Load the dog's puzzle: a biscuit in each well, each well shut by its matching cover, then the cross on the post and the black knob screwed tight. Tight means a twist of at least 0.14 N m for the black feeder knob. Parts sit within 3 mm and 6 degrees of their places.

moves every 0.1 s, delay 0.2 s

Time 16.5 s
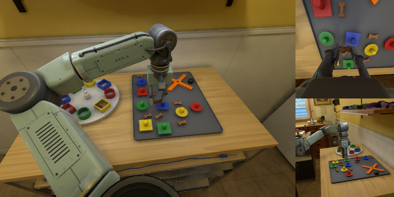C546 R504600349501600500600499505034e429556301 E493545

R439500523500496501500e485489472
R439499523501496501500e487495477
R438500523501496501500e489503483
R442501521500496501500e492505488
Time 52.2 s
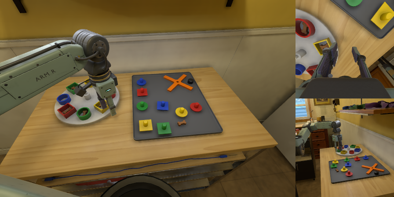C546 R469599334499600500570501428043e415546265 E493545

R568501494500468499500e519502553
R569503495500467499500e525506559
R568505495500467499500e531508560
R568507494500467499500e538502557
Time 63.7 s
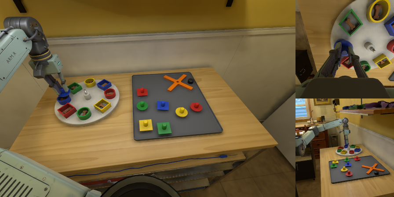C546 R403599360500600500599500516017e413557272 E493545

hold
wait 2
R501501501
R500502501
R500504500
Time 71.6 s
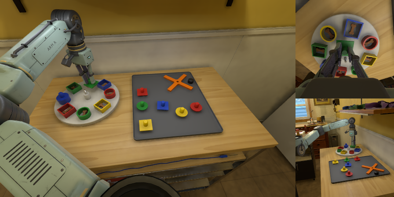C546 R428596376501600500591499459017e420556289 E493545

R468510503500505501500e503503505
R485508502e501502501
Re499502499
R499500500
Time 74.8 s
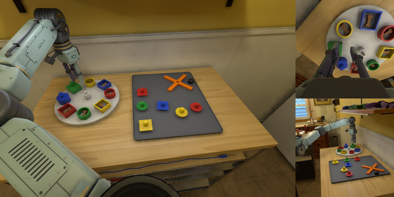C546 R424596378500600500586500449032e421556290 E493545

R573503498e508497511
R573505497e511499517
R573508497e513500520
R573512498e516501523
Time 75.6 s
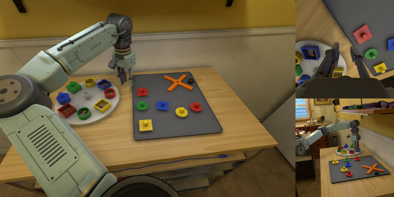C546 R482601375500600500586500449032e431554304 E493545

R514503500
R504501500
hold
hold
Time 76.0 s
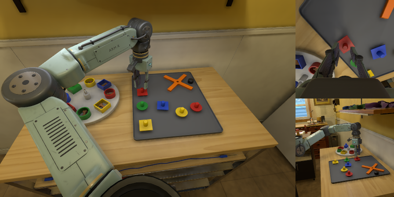C546 R493603375500600500586500449032e434555307 E493545

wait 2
R500507500
R500514499
R500518499
R499515500500500500482
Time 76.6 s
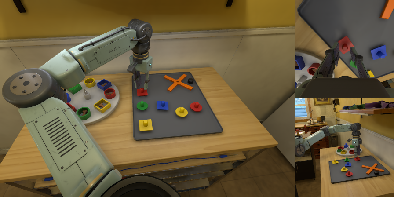C546 R493606374500600500586500449032e434557307 E493545

R500509500
R500504500
hold
hold
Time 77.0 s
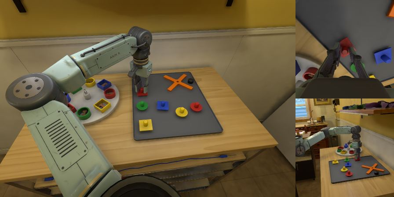C546 R493610374500600500586500449022e433559307 E493545

R500492500
R498483498e501488497
R490474491501503500500
R479471483501506500500
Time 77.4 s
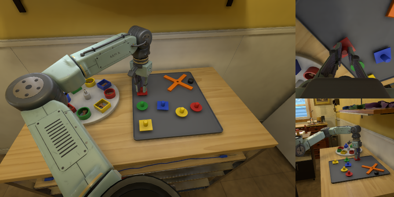C546 R493608374500600500586500449017e433559307 E493545

R466478474500510500500
R455488468499512500500e471500460
R447496465499514500500e468505453
R446499466499515500500e471505451
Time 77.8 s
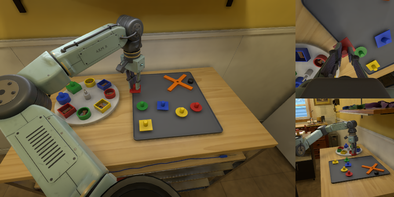C546 R480598365500600501579500439017e424554295 E493545

R443500469499515500500e476498448
R442500472499515500500e481497450
R440500475500515501500e484504454
R440500478500515501500e489501458
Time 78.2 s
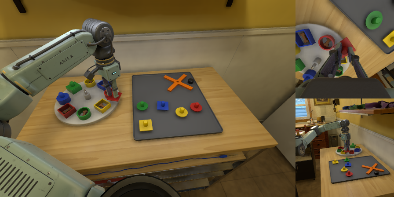C546 R460598353501600500566500425017e416555279 E493545

R439501482499514500500e494494462
R438500484499514500500e495499469
R438500488500514501500e495506477
R443501491500514501500e496509485
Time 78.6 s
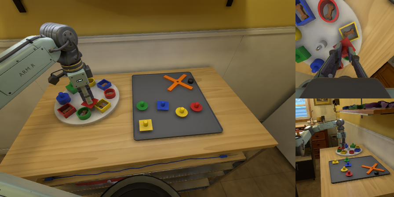C546 R432598344501600500547500412017e410555258 E493545

R458503495500510501500e498505492
R473504498500506500500e500498495
R488503500500503501500e501495498
Re501497499
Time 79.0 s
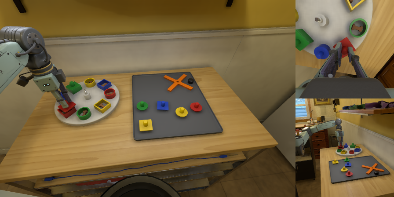C546 R413599342501600500534500406017e409558253 E493545

hold
R500500500
hold
R500502500
R500503500
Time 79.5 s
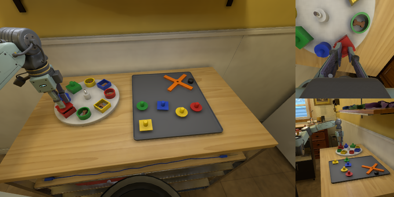C546 R412599342500600500533500406017e409557253 E493545

R500504500
R500505500
R501505500
R500505500
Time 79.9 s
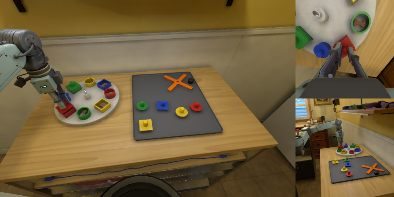C546 R412601342500600500533500406017e409557253 E493545

R500504500
R500504500
R500503500
hold
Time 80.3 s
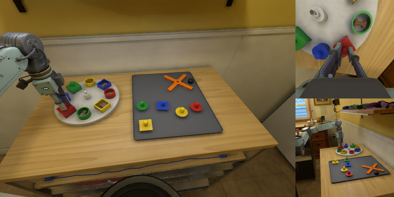C546 R412603342500600500533500406017e409559253 E493545

hold
R500501500500500500515
R500499500
R500493500
R500485500
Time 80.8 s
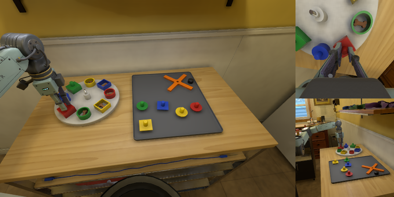C546 R412603342500600500533500406022e409559253 E493545

R502482500e503488502
R507483500
R520489500
R536496500
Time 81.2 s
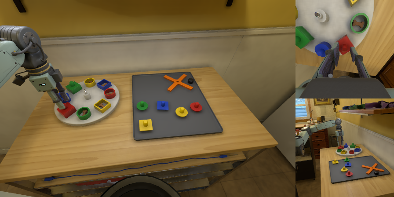C546 R413597342500600500533500406032e409556253 E493545

R552500501e502494506
R562500501e504490511
R567500501e505489515
R569500501e506490520
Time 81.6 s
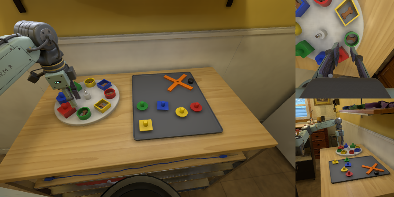C546 R432596342499600500533500406032e411552256 E493545

R570500501e508489525
R570500500e510488529
R570500501e513487533
R569500501e516486536
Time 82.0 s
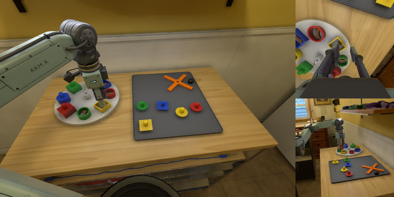C546 R461596341499600500533500406032e414547265 E493545

R568500501e516498544
R569500501e519503549
R569502501
R569505501e529505553
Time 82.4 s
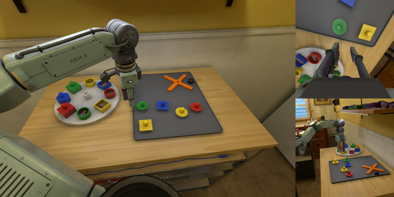C546 R489596341499600500533500406032e421545283 E493545

R569508501e534506553
R567512501e538502548
R565513501e541508547
R560512501e541514544
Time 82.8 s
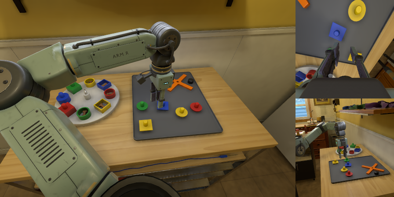C546 R517599341499600500533500406032e436545304 E493545

R544510501
R527507501
R513503500
R504501500
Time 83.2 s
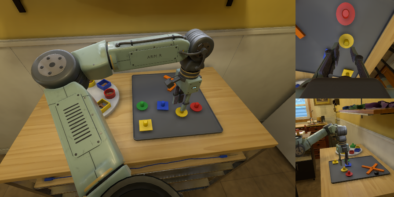C546 R535603341499600500533500406032e448549316 E493545

hold
hold
hold
hold
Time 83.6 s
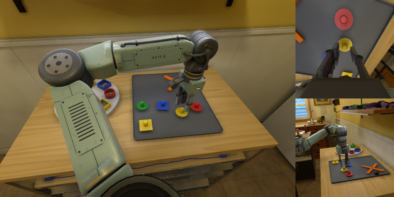C546 R537603341500600500533500406032e451549318 E493545

R500501500
R500507500
R500514500
R500518500
R500516500500500500482
R500510500
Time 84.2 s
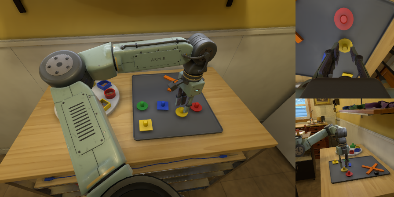C546 R537607341500600500533500406032e450552319 E493545

R500504500
hold
R500500500
hold
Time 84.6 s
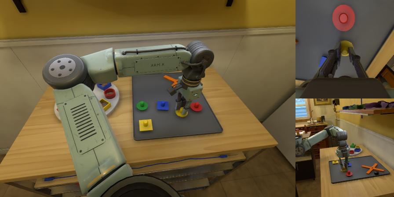C546 R537610341500600500533500406018e450553319 E493545

hold
R500492500e500494498
R497482501e499489495
R487474505e491489490
R475472510e483492485
